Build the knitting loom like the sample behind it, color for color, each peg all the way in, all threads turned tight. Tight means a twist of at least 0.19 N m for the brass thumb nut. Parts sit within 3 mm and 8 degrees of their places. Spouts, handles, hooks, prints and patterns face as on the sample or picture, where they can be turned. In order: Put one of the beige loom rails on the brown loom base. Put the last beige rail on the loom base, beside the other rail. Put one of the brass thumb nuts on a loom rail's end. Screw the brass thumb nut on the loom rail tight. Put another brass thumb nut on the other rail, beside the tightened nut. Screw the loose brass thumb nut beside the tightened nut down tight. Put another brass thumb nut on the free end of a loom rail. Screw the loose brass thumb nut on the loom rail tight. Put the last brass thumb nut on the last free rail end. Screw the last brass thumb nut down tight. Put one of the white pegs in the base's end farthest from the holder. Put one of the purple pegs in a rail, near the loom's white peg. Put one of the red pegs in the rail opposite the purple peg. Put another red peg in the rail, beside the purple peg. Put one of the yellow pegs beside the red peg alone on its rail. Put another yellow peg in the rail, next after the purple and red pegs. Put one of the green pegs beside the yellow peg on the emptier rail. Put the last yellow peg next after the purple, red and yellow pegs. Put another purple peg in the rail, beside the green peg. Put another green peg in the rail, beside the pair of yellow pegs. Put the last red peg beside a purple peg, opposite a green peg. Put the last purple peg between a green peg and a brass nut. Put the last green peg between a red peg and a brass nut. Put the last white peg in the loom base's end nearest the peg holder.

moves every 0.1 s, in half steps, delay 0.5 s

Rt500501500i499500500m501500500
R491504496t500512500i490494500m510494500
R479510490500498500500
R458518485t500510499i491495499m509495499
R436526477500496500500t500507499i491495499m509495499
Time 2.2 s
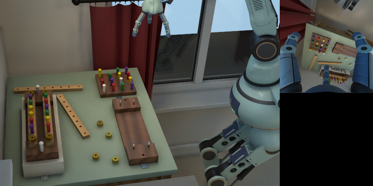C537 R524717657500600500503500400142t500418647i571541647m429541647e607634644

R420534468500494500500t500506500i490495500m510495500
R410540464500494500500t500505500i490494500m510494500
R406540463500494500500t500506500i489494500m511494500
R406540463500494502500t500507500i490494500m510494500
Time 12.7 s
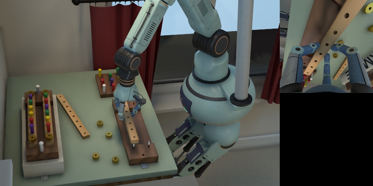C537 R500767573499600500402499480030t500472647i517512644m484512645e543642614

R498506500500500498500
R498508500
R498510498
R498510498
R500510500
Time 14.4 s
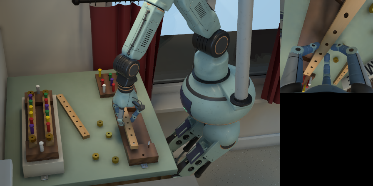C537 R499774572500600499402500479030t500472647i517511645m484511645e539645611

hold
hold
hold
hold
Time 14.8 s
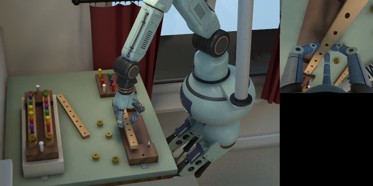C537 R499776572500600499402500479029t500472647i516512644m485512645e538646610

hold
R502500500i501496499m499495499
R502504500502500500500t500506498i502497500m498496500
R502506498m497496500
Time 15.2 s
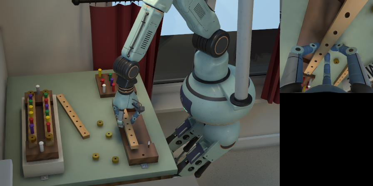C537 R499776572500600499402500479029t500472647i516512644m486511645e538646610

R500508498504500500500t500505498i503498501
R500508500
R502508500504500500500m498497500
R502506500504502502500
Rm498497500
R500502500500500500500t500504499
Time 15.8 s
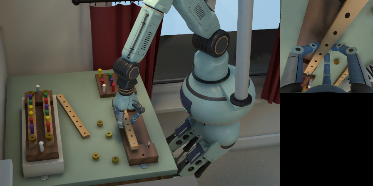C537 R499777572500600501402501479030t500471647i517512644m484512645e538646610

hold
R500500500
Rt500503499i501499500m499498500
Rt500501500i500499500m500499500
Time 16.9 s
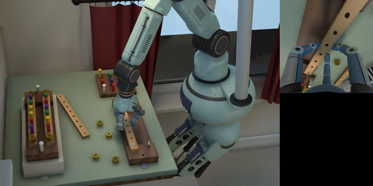C537 R499778572500600503402501480033t500471647i518513645m483513645e537648608

R417488533498488504500i502501500
R405502537498486504500
R403508537498486504500
R401508539496486504500
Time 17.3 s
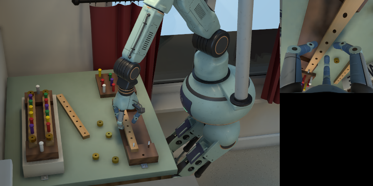C537 R499775572500600503402501480048t500465647i526516646m475516646e539646610

R403508539496486504500m499500500
R403510539498484504500
R405510537498486504500
R413510533498488504500
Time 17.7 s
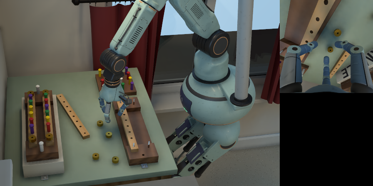C537 R483771579498600502404498472053t500465647i530517646m471517646e534648613

R429510528498490504500
R449512522498492504500
R466512513498494502500
R482512507
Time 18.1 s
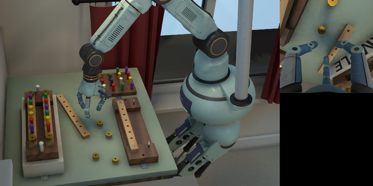C537 R461773587496600499408496461054t500465647i530518646m470517646e524655616

R494510502
hold
R500502500
hold
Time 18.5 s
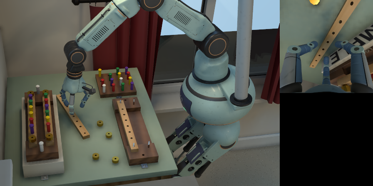C537 R446775594494600497411493454054t500465647i530518646m470517646e516663619

hold
R500502500
R500508498502500498500
R498514498504500494500
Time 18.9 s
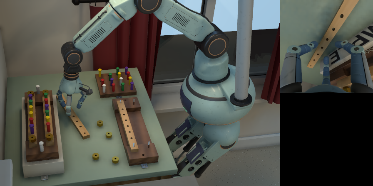C537 R444777594494600497412493453054t500465647i530518646m470517646e514665619

R496520496504500492500
R496524498504500494500
R500526498
R500524500t500505500i495497500m505497500
R500518500i491495500m509495500
R500514500t500505500i496498500m504498500
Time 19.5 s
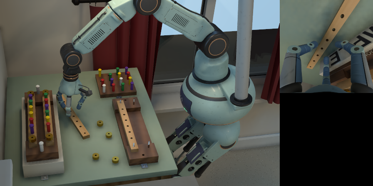C537 R443779594496600498412496453054t500465647i530518646m470517646e513667618

Rt500505500i496498500m504498500
Rt500505500i497498500m503499500
R500500500t500503499i496497499m504497499
Rt500505498i492495497m508495497
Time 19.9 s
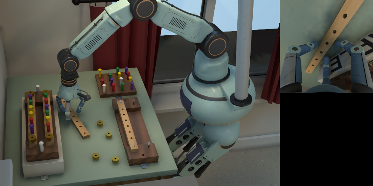C537 R443784594499600500412499453054t500465647i530518646m470517646e510671617

hold
Rt500508498i494495498m506495498
Ri497495499m503495499
Rt500508497
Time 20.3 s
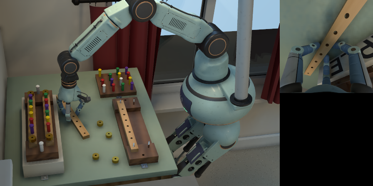C537 R443786594499600500412499453039t500472647i523514647m477514647e510672617

R500498500
R500486500
R502472500i499494498m501494498
R512458498
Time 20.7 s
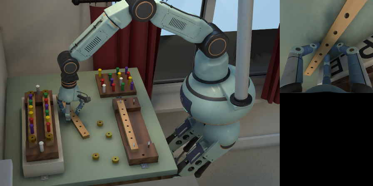C537 R443786594499600500412499453032t500472647i518512645m482512645e510672617

R528450493500502498500
R552456486500506498500
R573468480500510500500
R587476477500510500500
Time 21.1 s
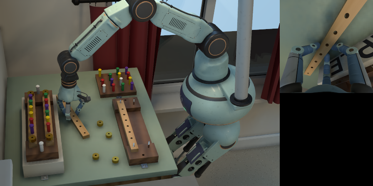C537 R443785594499600500412499453032t500473646i518512646m482512646e510672617

R595480475500510500500i500494499m500494499
R599482475500512500500
R599482475500512498500
R599480475500512498500
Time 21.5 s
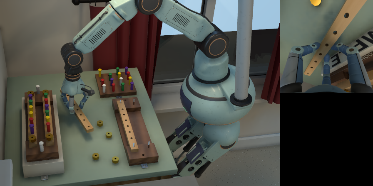C537 R449776592499600499411499455032t500472646i518512645m482512645e516663618

R599480475500512498500
R599482475500512498500
R597482475500512498500
R595484475500510500500
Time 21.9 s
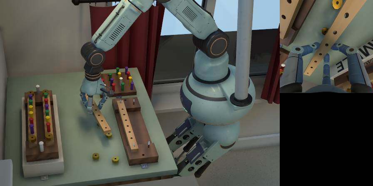C537 R467772588498600499408498461032t500472647i519511645m481511645e528651617

R589486477500510500500
R573496482500508498500
R552506486500506498500
R528514491
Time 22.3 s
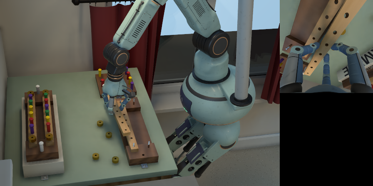C537 R491768582498600500404498471032t500472647i519511645m481511645e540642617

R512514496
R504510500
R502506500
R500504500
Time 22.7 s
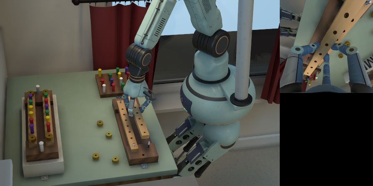C537 R510765577498600500402498478032t500472647i519511645m481511645e550637618

hold
hold
hold
R500502500500502498500
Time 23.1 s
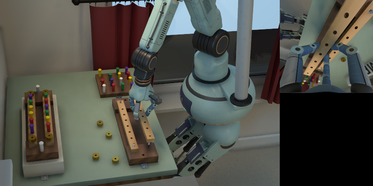C537 R514768576498600500402498479032t500472647i519511645m481511645e550637616

R498506500
R496510500500500498500
R498510500
R500510500500500498500
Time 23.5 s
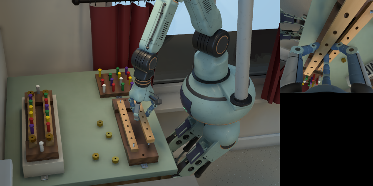C537 R514768575498600500402498479032t500472647i519511645m481511645e549638616

R500510500
R500512500
R500512500
R500510500
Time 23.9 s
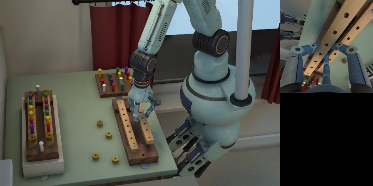C537 R513770576500600500402500480032t500472647i519511645m481511645e548639615

R500510500
R500510500
R500510500
R500512500
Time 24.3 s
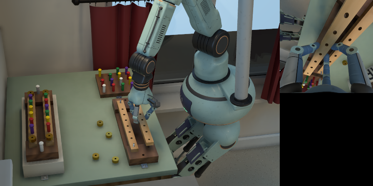C537 R513772575500600500402500480032t500472647i519511645m481511645e547640614

R500512500
R500510500
R500510500
R500508500
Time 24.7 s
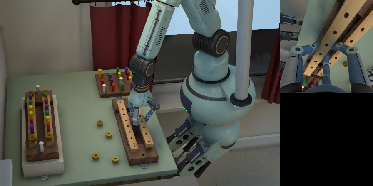C537 R513775575500600500402500480032t500472647i519511645m481511645e545641613

R500504500
hold
hold
Rt500505499i500497500m500497500
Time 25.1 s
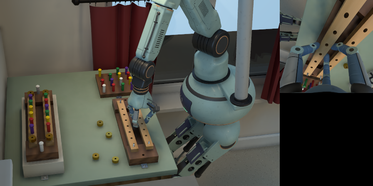C537 R513777575500600500402500480032t500472647i519511645m481511645e544642612

R500498500t500499500i500499500m501500500
Rt500498500i502501500m498501500
R500496500t500496500i504502500m496502500
R500484500t500493499i510505500m490505500
R498474496500498500500t500501500i503501501m497501501
R483470483500490500500t500505500i501500501m499500501
R467472467500482500500t500507500
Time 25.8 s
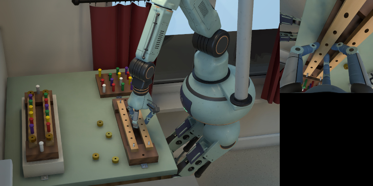C537 R513778575500600500402500480033t500471647i519511645m481512645e543643611

R452486452500474500500
R444500442500468500500
R440508438500466502500
R440510438500466502500
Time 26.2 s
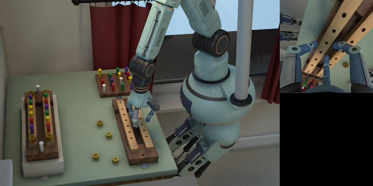C537 R513775575500600500402500479046t500465646i525515646m475515646e545641613

R440510438500466500500
R440510440500466500500
R440510438498466502500
R442510440498468502500
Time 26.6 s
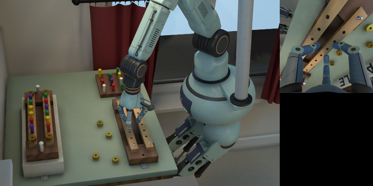C537 R504771566501600500408500462039t500472647i524514646m476514646e542644609

R444510442498468502500
R448510446500470502500
R459512457500476500500
R471512471498484500500
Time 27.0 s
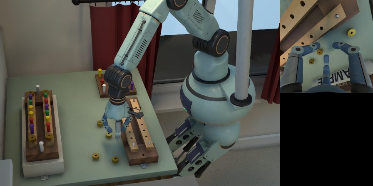C537 R491773552501600501421501439039t500472647i524514646m476514646e534654600

R481512483498490502500
R490512490500494502500
R496510494
R498506498
